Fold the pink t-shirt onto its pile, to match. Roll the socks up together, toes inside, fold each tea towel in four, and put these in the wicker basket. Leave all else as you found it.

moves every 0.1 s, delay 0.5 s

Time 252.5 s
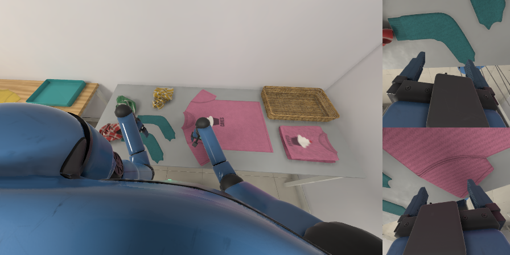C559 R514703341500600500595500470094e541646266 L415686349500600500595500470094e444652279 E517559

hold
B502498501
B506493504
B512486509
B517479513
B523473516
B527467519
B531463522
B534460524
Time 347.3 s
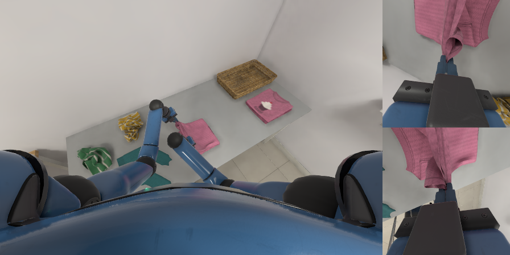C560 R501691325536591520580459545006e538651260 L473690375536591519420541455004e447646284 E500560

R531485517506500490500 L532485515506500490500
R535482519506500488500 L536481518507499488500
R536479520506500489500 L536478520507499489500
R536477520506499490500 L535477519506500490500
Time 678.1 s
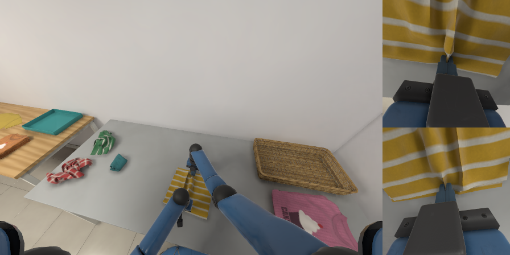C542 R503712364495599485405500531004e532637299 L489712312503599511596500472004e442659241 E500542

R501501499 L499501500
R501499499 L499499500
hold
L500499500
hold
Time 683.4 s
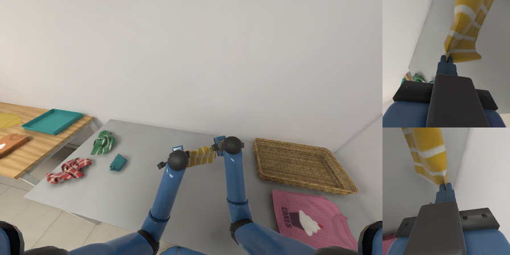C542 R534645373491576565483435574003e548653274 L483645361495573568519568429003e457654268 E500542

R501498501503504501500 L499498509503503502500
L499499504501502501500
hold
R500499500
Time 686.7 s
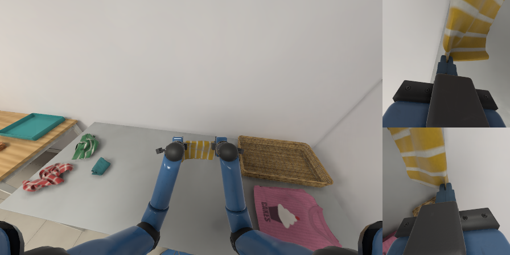C542 R536642375501564577501423564003e551655269 L483642375501565576499576435003e461653273 E500542

B497441477
B497443478
B498446479
B498449480
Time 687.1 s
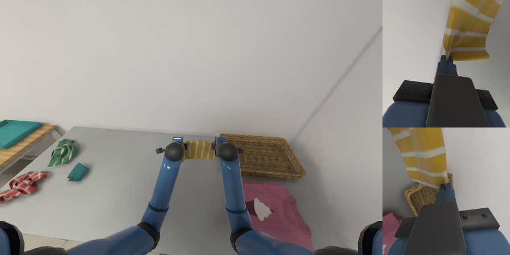C542 R536642375501564577501423564003e547655269 L483642375501565576499576435003e457653272 E500542

B498453482
B499458484
B499464486
B499471489
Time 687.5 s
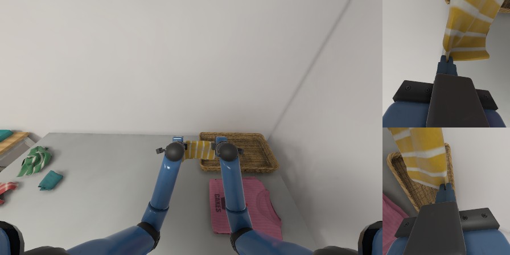C542 R536642375501564577501423564003e547655269 L483642375500565576499576435003e457653273 E500542

B499477491
B500484494
B500492497
hold
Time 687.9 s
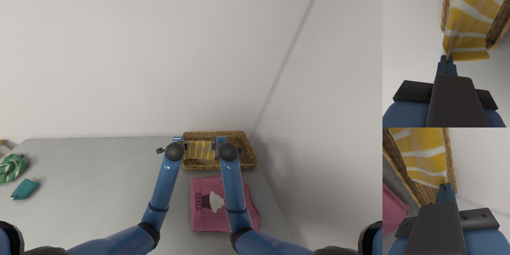C542 R536642375501564577501423564003e548655269 L482642375500565576499576435003e458653273 E500542

hold
hold
hold
hold
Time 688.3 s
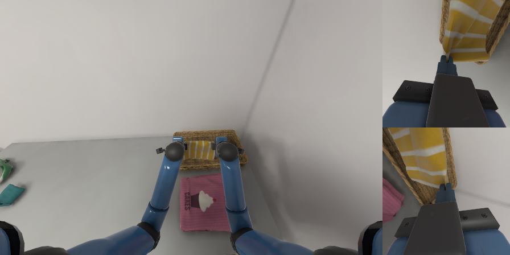C542 R536642375501564577501423564003e546655269 L482642375500565576499576435003e456653273 E500542

hold
hold
hold
hold
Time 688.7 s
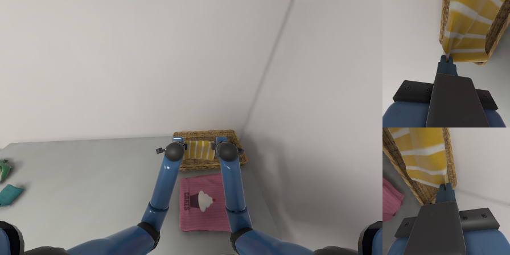C542 R536642375501564577501423564003e548655269 L483642375501565576499576435003e458653273 E500542

hold
hold
hold
hold
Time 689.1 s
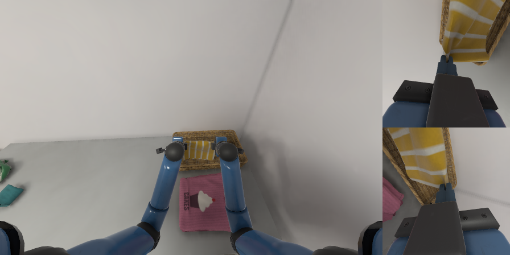C542 R536642375501564577501423564003e547655269 L483642375500565576499576435003e457653273 E500542

hold
hold
R500499503501500500500 L500500503501500500500
R501499508 L501499507
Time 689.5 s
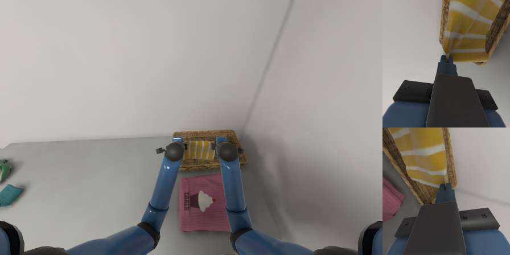C542 R536642375501564577501423564003e547655269 L483642375501565576499576435003e457653273 E500542

R501499514502499500500 L501499511503499500500
R501499519504499500500 L502499516504499500500
R502500523505499500500 L502499520505499500500
R502499526506498500500 L501498523506498500500
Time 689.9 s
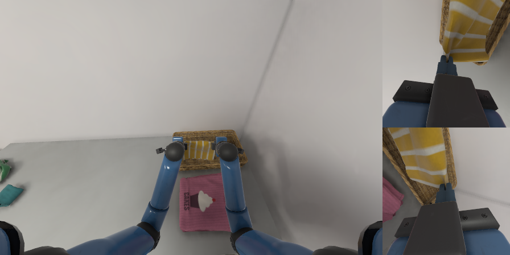C542 R536641376501564577501423564003e547655270 L483642376501564577499577436003e457653273 E500542

R502499528506498500500 L501499524506498501500
R501499528506498501500 L502499525506499501500
R501499528506498501500 L501499525506499500500
R500500528506499500500 L500499525506498500500
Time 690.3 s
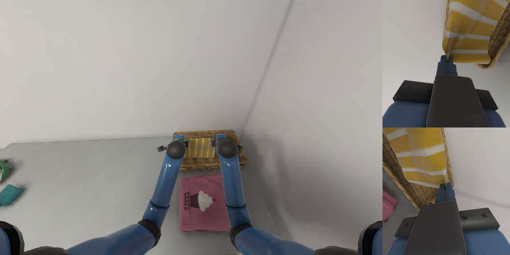C542 R536642383500560580500420560003e547654273 L483642382500560580500580440003e458652275 E500542

R500500528507499500500 L500499525507498500500
R499500527506498500500 L499500525507498500500
R499500527506498500500 L499501526506499500500
R498501528506499500500 L498501526505499500500
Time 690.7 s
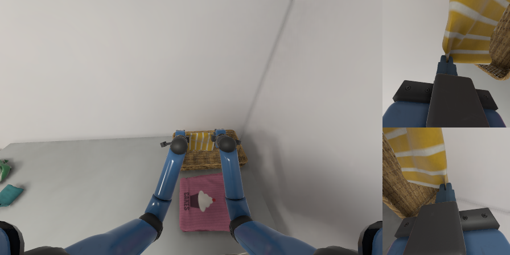C542 R537641396497553585499415553003e548652278 L484642394497553585501585447003e459650280 E500542

R498503528505500500500 L498502526504499500500
R498505527503500500500 L498505526504500500500
R498506526503500500500 L498507526
R499508525503500500500 L498508525503500500500
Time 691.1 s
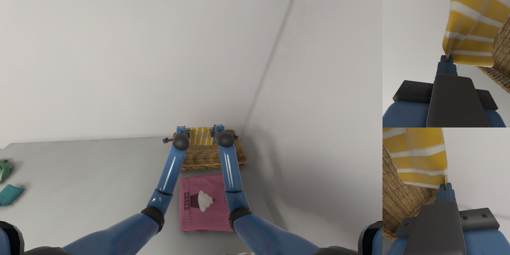C542 R537642410495545589497410544003e548649284 L484642407495544589503590456003e460648285 E500542

R499510524503500501500 L498510524504500500500
R499513522503500501500 L498513523504500501500
R499517518504500500500 L498517519503500501500
R499520514504500500500 L499521514503500500500
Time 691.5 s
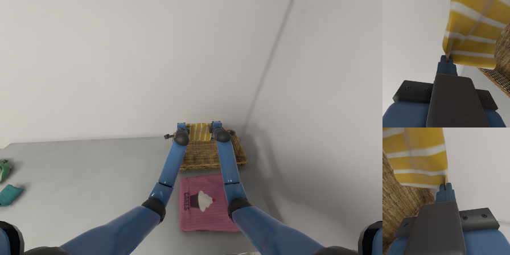C542 R536644422494540592497408540003e547645291 L483644418494540591503592460003e461644291 E500542

R499524508 L500523508
R500526503 L500526503
R500526501 L500527501
R500527501 L500527500
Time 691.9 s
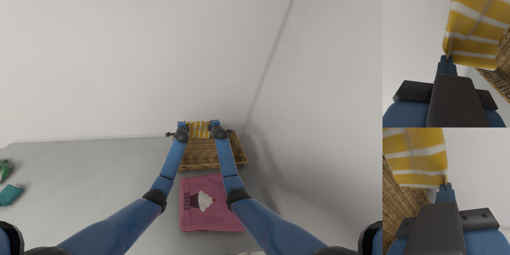C542 R536650430494536593498407536003e547641297 L482650427494536593502593464003e462640297 E500542

R500527500 L500527500
R500526497499500500500 L500525498499500500500
R501519487497500500500 L501518487497500500500
R501510476495500499500 L501511476495500500500
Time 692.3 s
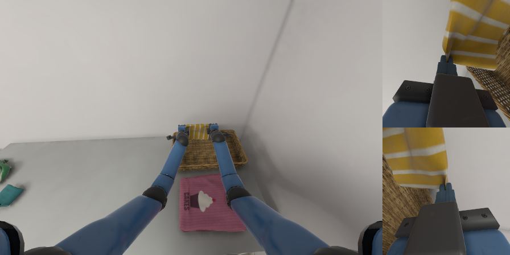C542 R535661433494534594498406534003e547640298 L482661430494534594502594466003e462638298 E500542

R502507471494500499500 L502508471494500500500
R502508472493500500500 L502508472493500499500
R502511478491500500500 L501511477492500499500
R501513484491500499500 L501513483491500500500
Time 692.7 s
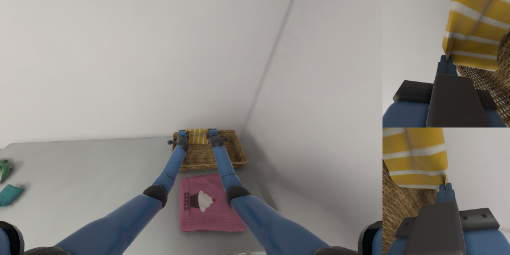C542 R535672431494536593498407536003e547641297 L483672427494536593502593464003e462639297 E500542

R501512489493500499500 L501511490493500500500
R500509493496500500500 L501508493495500500500
R500503496498500500500 L500504496
hold
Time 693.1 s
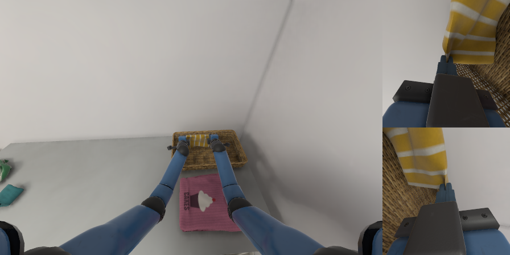C542 R536676420494547588497411546003e548647289 L483676417495546589503589454003e460645289 E500542

hold
hold
hold
R501499498499500500500 L500498498499500500500
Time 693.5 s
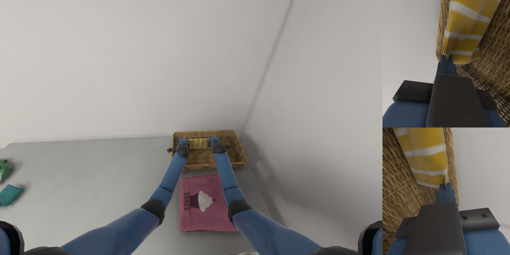C542 R536680416494553585497415553003e548648286 L484680412495553585503585447003e460646287 E500542

R501497495498500500500 L501497494498500499500
R501495490497501500500 L502495490497500499500
R501493487496501500500 L502493487495500500500
R502493483494500499500 L501493483494500500500
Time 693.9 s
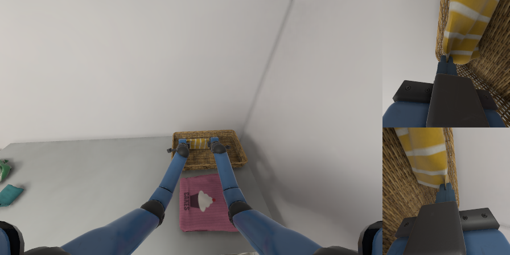C542 R536680416494553585496415553003e548648287 L483680413494553585503585447003e460646287 E500542

R502495480492500499500 L501494480492500499500
R502498480490500500500 L502497480490500499500
R501501481489500499500 L502501480489500499500
R501504482488500499500 L501505481488500499500
